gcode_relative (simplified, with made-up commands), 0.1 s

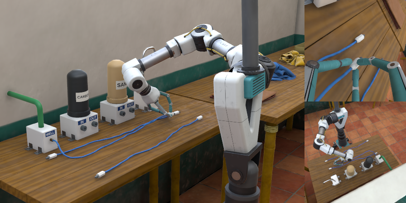R 518 -352 40, -18 -70 -69, -93 -12 36, 14, tips 0 -15 198, 10 5 198, -13 8 199. Camera -509 1387 758, 51 -80 -31, -84 -54 0

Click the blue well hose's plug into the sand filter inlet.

G91 G1 X-0.2 Y-0.6 Z0.5 A0.0 B0.0 C0.0 S0.0
M100 (middle) -1.1 -1.0 0.0
